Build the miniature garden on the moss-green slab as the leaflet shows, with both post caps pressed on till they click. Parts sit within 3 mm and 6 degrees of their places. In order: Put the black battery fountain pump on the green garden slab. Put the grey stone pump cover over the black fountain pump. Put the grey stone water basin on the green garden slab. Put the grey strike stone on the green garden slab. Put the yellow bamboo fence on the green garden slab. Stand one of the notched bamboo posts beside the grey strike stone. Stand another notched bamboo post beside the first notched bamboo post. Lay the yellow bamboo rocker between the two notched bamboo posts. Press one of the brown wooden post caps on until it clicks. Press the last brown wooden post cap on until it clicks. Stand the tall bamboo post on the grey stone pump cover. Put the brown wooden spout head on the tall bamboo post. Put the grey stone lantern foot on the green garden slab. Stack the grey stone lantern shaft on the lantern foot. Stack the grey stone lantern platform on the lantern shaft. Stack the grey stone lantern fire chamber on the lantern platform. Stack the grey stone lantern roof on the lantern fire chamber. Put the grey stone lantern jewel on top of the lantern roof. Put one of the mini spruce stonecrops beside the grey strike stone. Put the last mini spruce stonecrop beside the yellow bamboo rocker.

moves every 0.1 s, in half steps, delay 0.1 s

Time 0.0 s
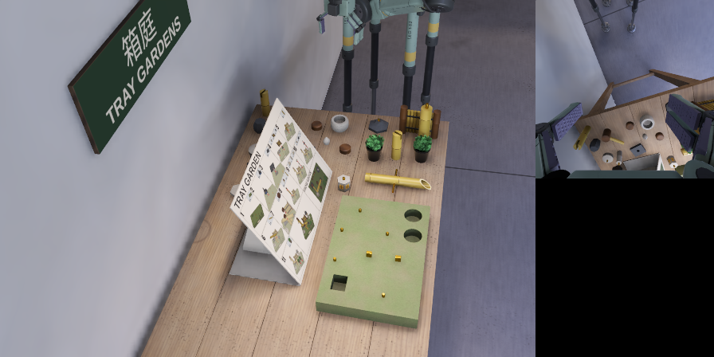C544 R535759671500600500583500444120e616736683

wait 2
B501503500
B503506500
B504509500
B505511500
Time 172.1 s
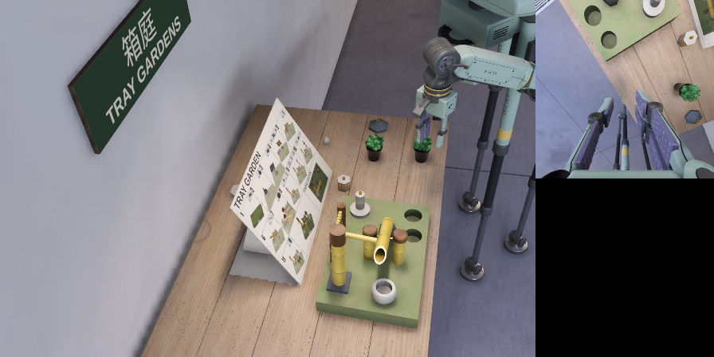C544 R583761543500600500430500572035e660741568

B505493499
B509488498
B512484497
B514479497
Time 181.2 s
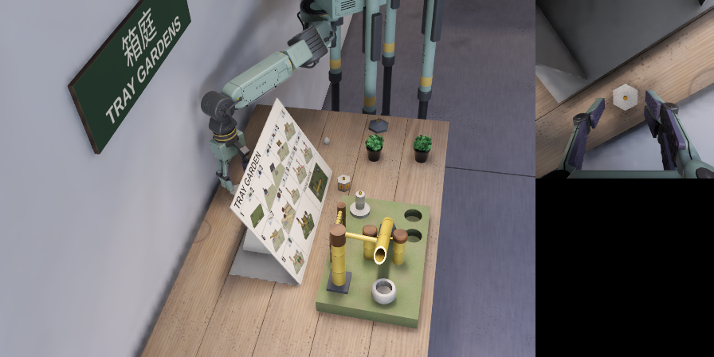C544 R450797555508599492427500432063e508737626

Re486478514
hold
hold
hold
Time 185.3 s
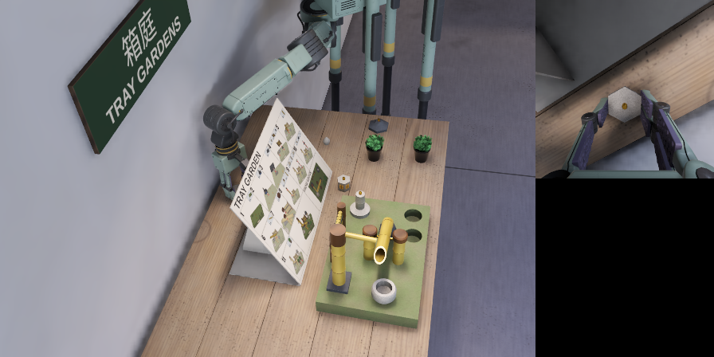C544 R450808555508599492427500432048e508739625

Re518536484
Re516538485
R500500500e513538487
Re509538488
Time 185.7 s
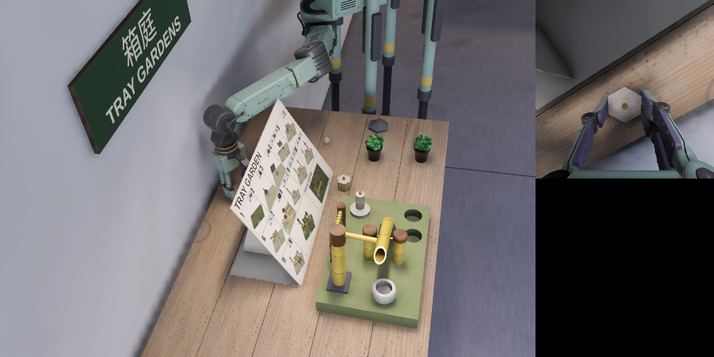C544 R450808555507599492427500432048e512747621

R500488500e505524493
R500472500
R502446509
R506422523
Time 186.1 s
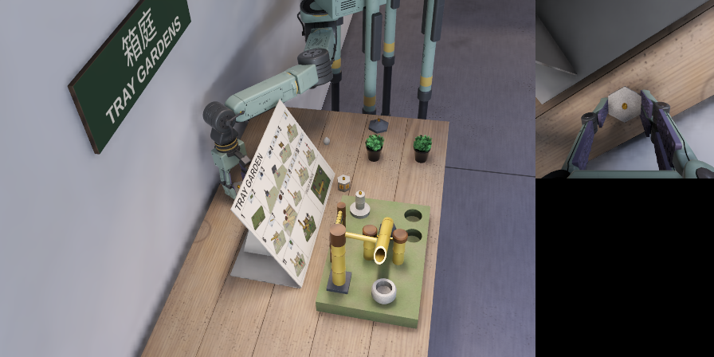C544 R450804555508599492427500432048e513752620

R515416549
R522424574e565458515
R530440596
R531458608e580470518
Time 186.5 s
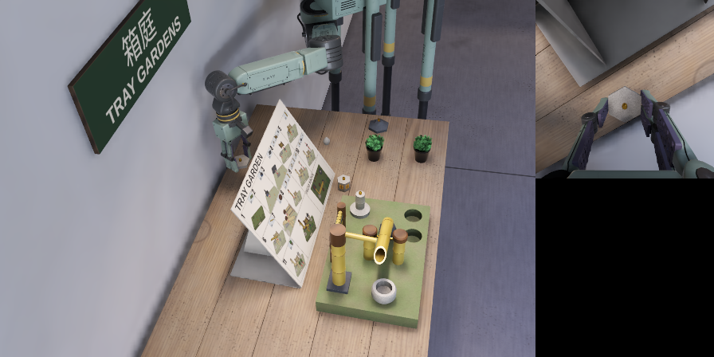C544 R454787568507599491426499432048e521742623

R533468614e577490514
R533474614e571502513
R535476615e564504513
R535474615e555504512
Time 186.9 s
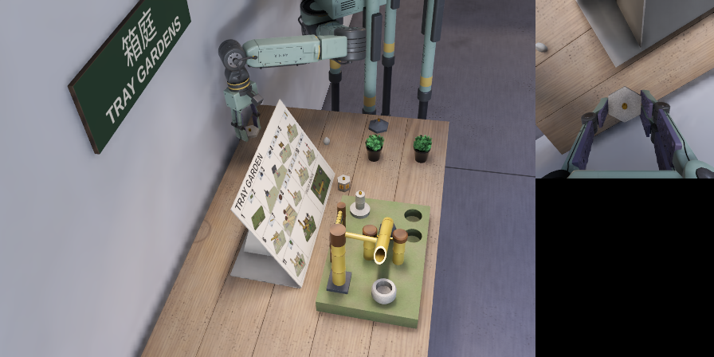C544 R461780592507599491426499432048e539738626

R532480609e548498516
R530490603e543492519
R522504577e531496514
R513514549e519504505
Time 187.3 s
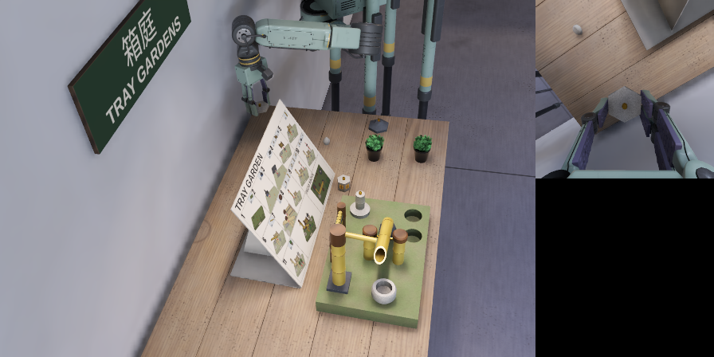C544 R469776615507599491426499432048e551737630

R506516523
hold
hold
hold
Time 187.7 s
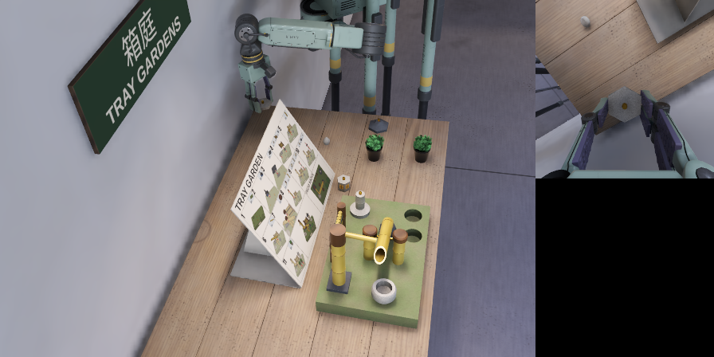C544 R470779619508599492427500432048e553738631

hold
Re497520490
Re493528485
hold
hold
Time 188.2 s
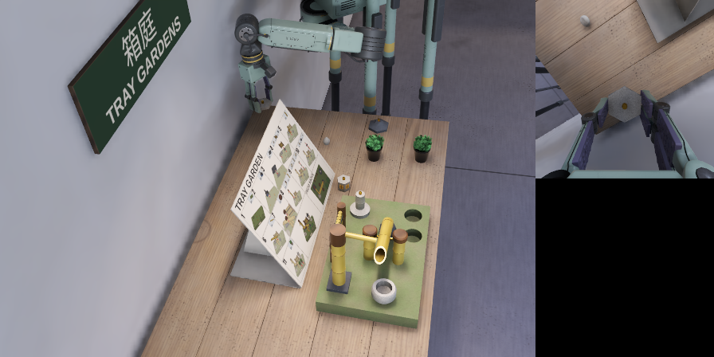C544 R470779619507599492427500432048e553741629

hold
B499501500
B496506501
B491512502
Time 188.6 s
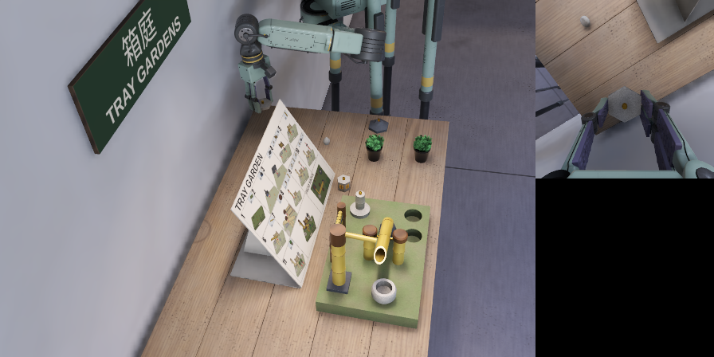C544 R470779619508599492427500432048e553742629

B485519503
B480525504
B476530505
B474534505
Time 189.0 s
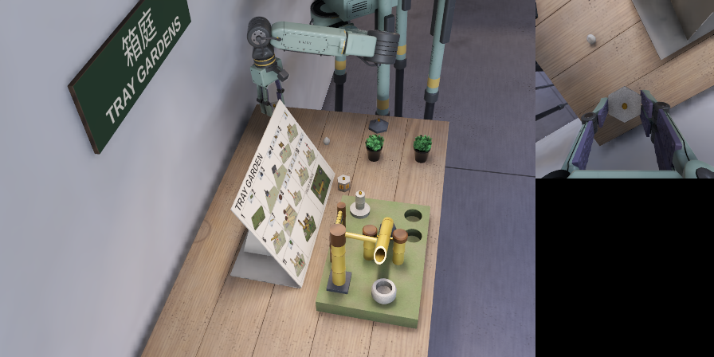C544 R481779612508599492427500431048e562741623

B471537505
B470539506
B468540506
B469540506
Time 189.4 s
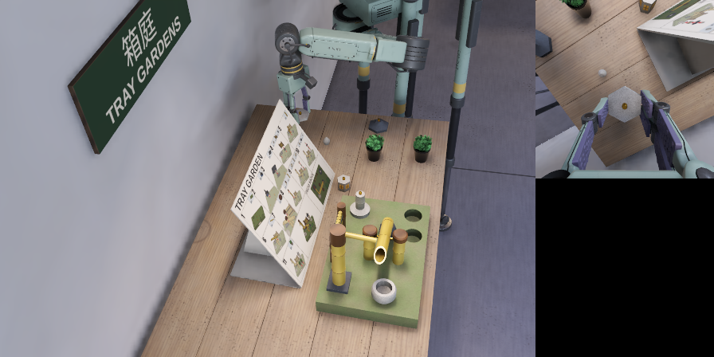C544 R501779600508599492428500430048e581742613

B470538506
B472535506
B475532505
B479528504
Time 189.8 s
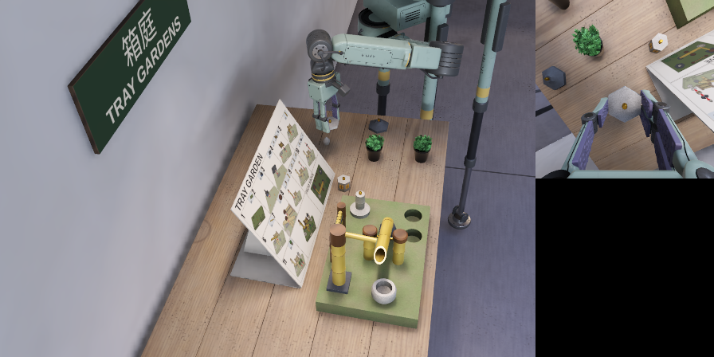C544 R522779588508599493430500429048e602742603

B483523504
B487516503
B492510501
B496505500
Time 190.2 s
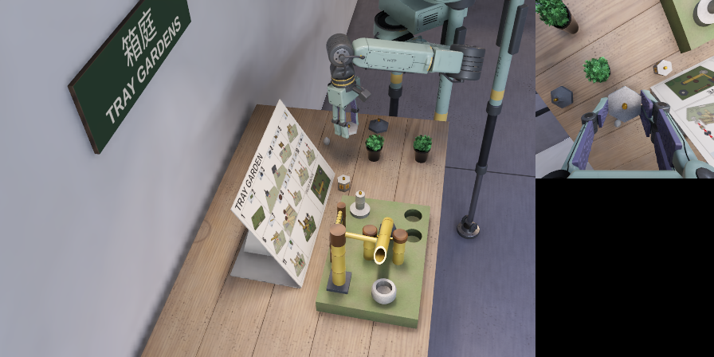C544 R534779582508599493430500428048e615742596

B497504501
B494509502
B490517503
B485525504
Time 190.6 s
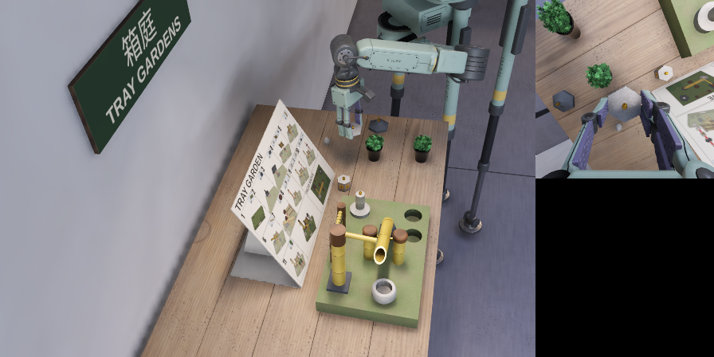C544 R537779580508599492431500428048e618741594

B482531504
B479535505
B478537505
B477538506
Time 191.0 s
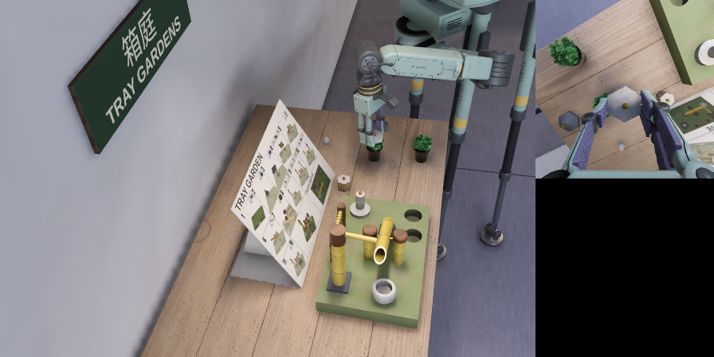C544 R552779569508599493432500427048e632741586

B477539506
B478537506
B479534505
B481530504
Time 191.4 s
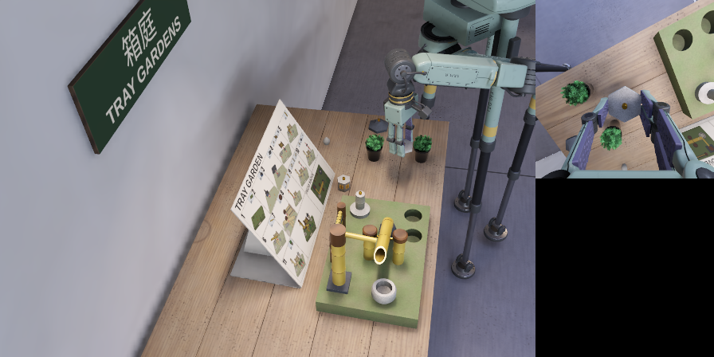C544 R571779557508599493433500426048e650742575

B485525503
B489518503
B493511502
hold
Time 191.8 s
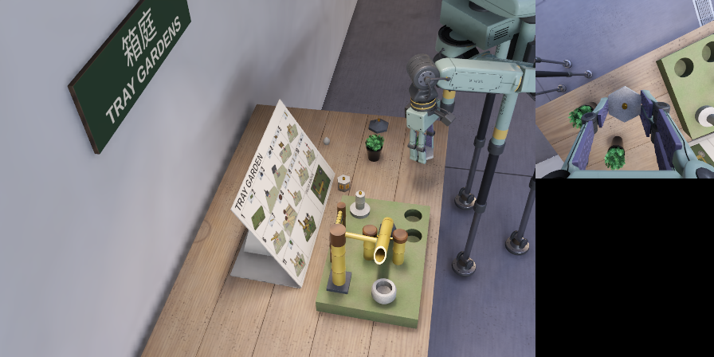C544 R582779550508599493434500425048e662742568

hold
hold
hold
hold
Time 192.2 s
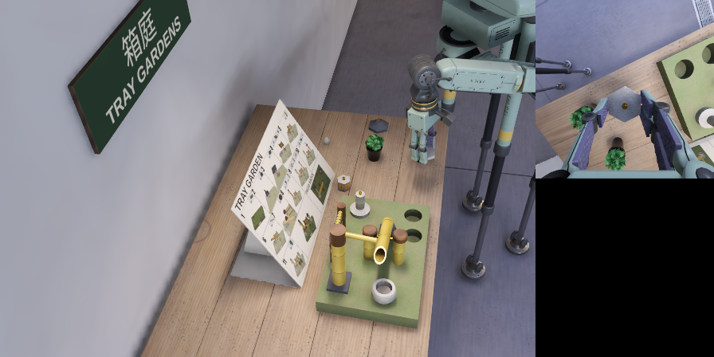C544 R582779550508599493434500425048e663742567

hold
hold
R488498491500508500500
R472496481500518500500
R454494470500534500500
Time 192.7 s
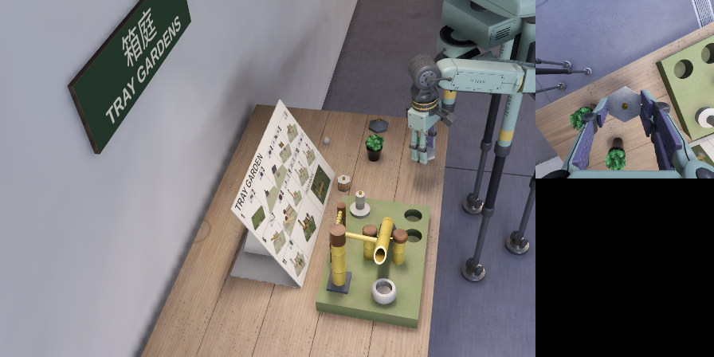C544 R581778549508599493432500427048e662742567

R439492461500552500500e449484484
R435490459498562501500e446482486
R437490458498566501500
R441492460498570501500
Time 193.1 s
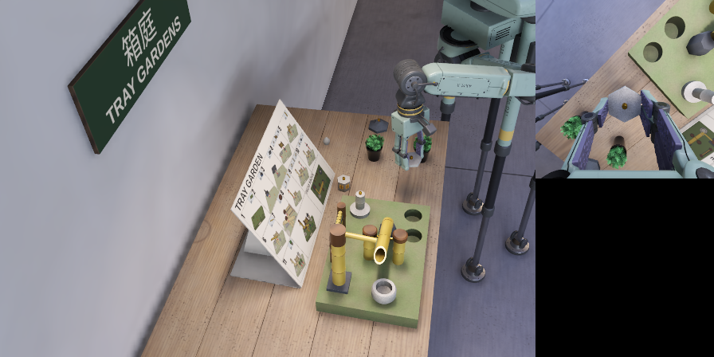C544 R569777542506599491411501455048e652740563

R443494463498568501500
R443492463498570501500
R444492465498568501500
R442494462498570501500
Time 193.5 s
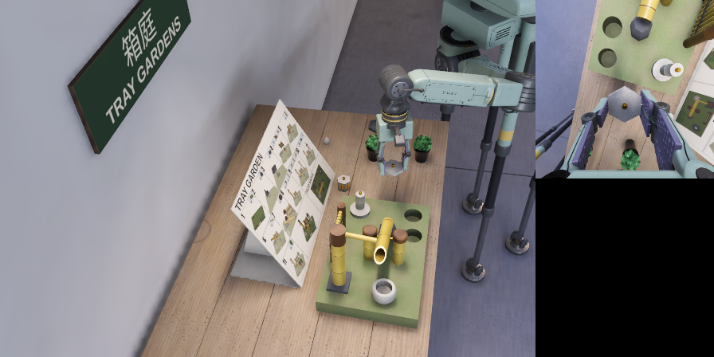C544 R556775533500599490400501505048e640743559

R441496460498568501500
R434500458498566501500
R435506459498558501500
R454514470498540501500
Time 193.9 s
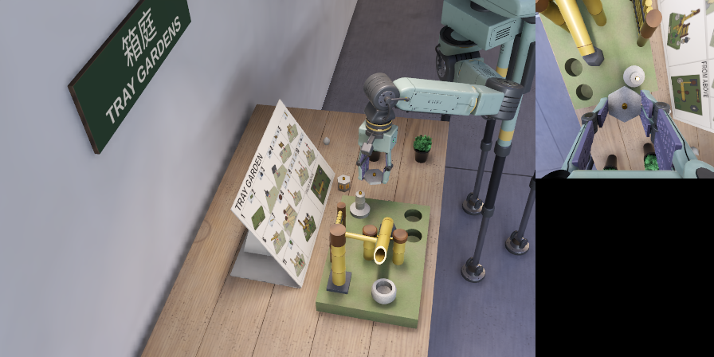C544 R543774525495599491416500555048e626745557

R474518483498524501500
R488512491498512501500
hold
R500500500
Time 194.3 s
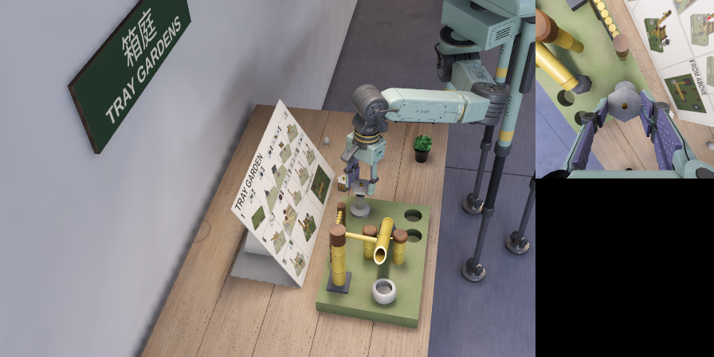C544 R536777520493599492430500571048e619748556

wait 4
R500500500
R498502501
R498506501
R500508500
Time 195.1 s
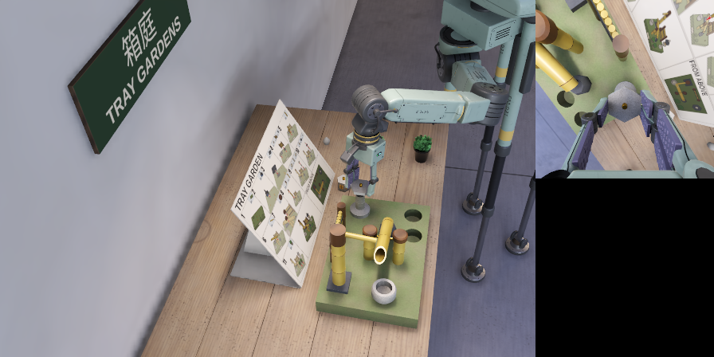C544 R535778520492599492430500571048e619748556

R500510500
R500510500
R500508500
R500508500
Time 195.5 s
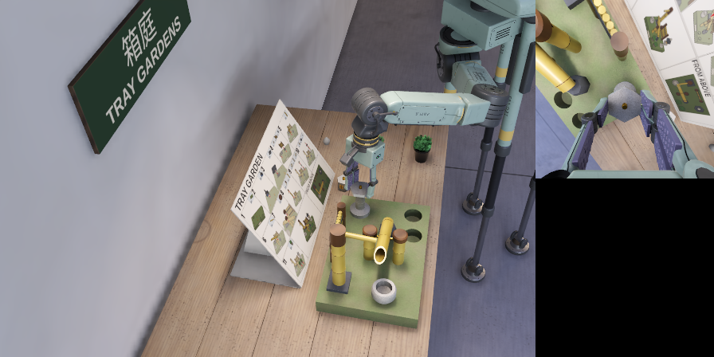C544 R535780521492599492430500571048e620749556

R500506500
hold
hold
hold
R500500500500502500513
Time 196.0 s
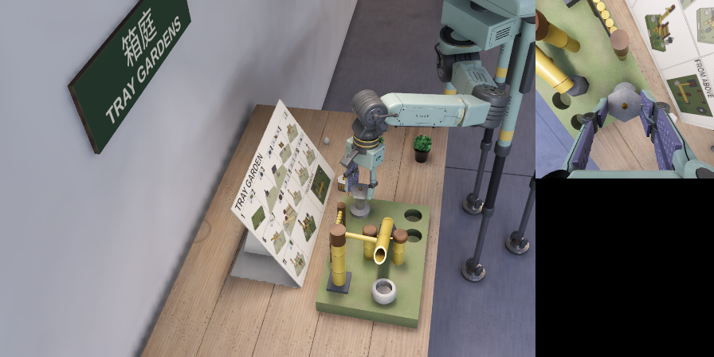C544 R535781520492599492430500571048e620749555

hold
hold
hold
hold
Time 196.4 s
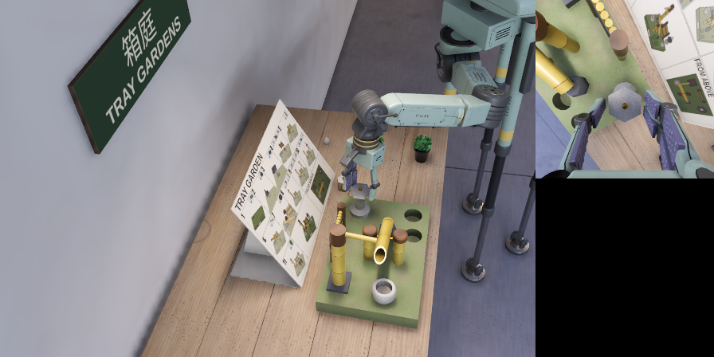C544 R535781520492599492430500572061e620750555

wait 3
R500490500
R500474500
R499460508500506500500
R495450519502520499500
